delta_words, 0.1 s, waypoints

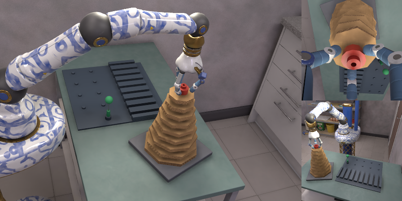R 207 765 1022, 1 100 0, -99 0 11, 43, tips 0 -29 147, 26 15 147, -25 15 147. Base. Camera 1091, 7 63 77, 99 -11 0

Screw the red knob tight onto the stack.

R right 0 ccw 9 close 5t500503500i498498500m503498500 B500500500
